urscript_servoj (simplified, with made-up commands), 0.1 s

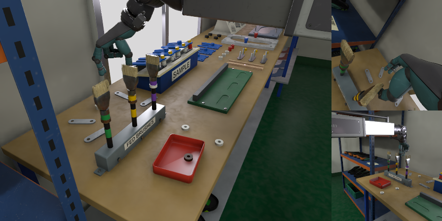R joints 0 92 190 17 -58 -27, 814 63 223, -1 1 -100, 92 40 0, 52, tips 13 14 121, 23 81 123, 6 81 122, -8 31 78, -18 32 70. Torso joints 702. Camera 382 533 480, 42 -74 -53, -87 -49 0
servoj([-0.0042, 1.6024, 0.190, 0.2886, -1.0201, -0.4797])
rq_move(113)
set_thumb([0.013, 0.014, 0.121])
set_index([0.023, 0.081, 0.123])
set_middle([0.006, 0.081, 0.122])
set_ring([-0.008, 0.031, 0.078])
set_little([-0.018, 0.032, 0.070])
set_torso([0.702])

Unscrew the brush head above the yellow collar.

servoj([-0.0402, 1.6020, 0.192, 0.2541, -1.0050, -0.4181])
rq_move(118)
set_thumb([0.014, 0.016, 0.120])
set_middle([0.006, 0.080, 0.122])
set_little([-0.018, 0.033, 0.071])
